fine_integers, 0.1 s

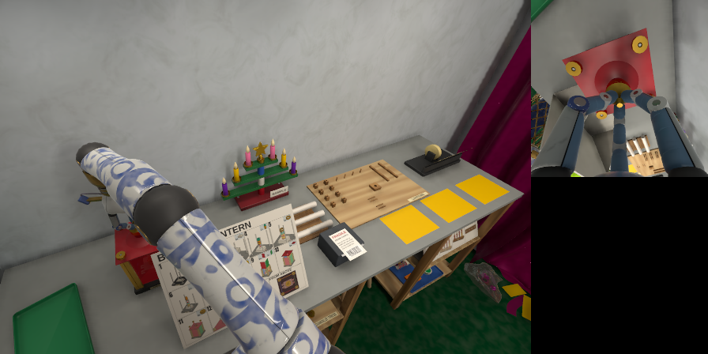R 644 235 250, 7 -4 -100, 64 -77 7, 8, tips 0 -12 146, 10 6 147, -11 6 146. Base. Camera 14 113 857, 68 -34 -65, -45 -89 0
64381,23494,24980,29005,10453,768,785,0,-1158,14597,988,554,14651,-1118,637,14618,0,0,0

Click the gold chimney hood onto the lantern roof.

64475,23461,23981,28998,10451,745,0,0,-158,14097,-412,-146,13850,282,-263,13718,0,21,-2
